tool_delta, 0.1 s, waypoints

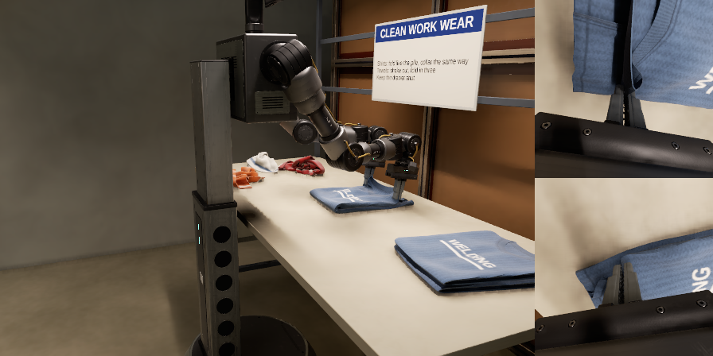R 490 474 1570, -15 99 -4, -95 -15 -27, 4. L 427 475 1793, -15 99 -4, -95 -16 -26, 4. Base. Camera 1340, 0 24 97, 100 1 0

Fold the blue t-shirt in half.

R500537470534500498496 L501537470534500501499 B499500500
